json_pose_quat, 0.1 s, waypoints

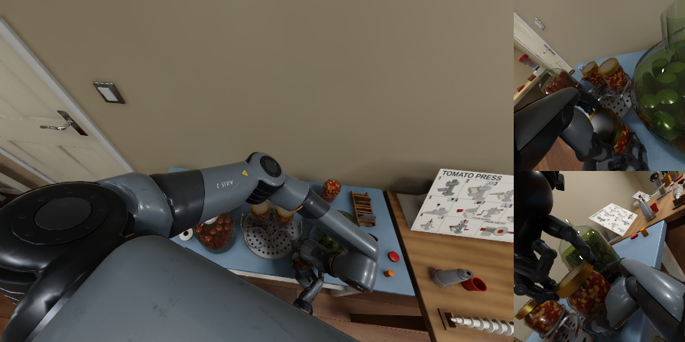R 332 -71 58, 78 59 -22, 60 -80 -1, 71, tips 17 4 124, 28 91 125, 6 91 124, -14 43 56. L 337 -68 127, 2 0 -100, -27 -96 0, 65, tips 16 -7 124, 27 -89 125, 6 -88 124, -13 -41 58. Base. Head 25 53. Camera 117 31 833, 55 25 -80, 42 -91 0
{"right": {"position": [0.332, -0.071, 0.058], "rotation": [0.200, -0.741, -0.245, -0.592], "gripper": 0.071, "thumb": [0.017, 0.004, 0.124], "index": [0.028, 0.091, 0.125], "middle": [0.006, 0.091, 0.124], "ring": [-0.014, 0.043, 0.056]}, "left": {"position": [0.337, -0.068, 0.127], "rotation": [0.001, 0.991, -0.135, 0.008], "gripper": 0.065, "thumb": [0.016, -0.007, 0.124], "index": [0.027, -0.089, 0.125], "middle": [0.006, -0.088, 0.124], "ring": [-0.013, -0.041, 0.058]}, "base": [0.000, 0.000, 0.000], "head": [0.435, 0.926]}

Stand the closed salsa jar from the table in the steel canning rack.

{"right": {"position": [0.330, -0.071, 0.058], "rotation": [0.200, -0.741, -0.244, -0.593], "gripper": 0.056, "thumb": [0.019, 0.044, 0.117], "index": [0.026, 0.071, 0.124], "middle": [0.006, 0.073, 0.122], "ring": [-0.013, 0.043, 0.056]}, "left": {"position": [0.338, -0.065, 0.127], "rotation": [-0.004, 0.940, -0.342, 0.009], "gripper": 0.051, "thumb": [0.020, -0.045, 0.117], "index": [0.026, -0.070, 0.124], "middle": [0.006, -0.068, 0.121]}, "head": [0.430, 0.926]}
